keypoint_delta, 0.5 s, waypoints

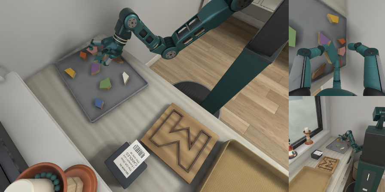R -220 555 535, -73 64 24, -12 -47 88, 57, tips 0 -35 153, 36 21 152, -29 17 153. Base. Camera 677, 0 88 47, 100 0 0

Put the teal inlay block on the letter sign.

R501500499497493514501506488t500503499i500500500m504497499 B386500500
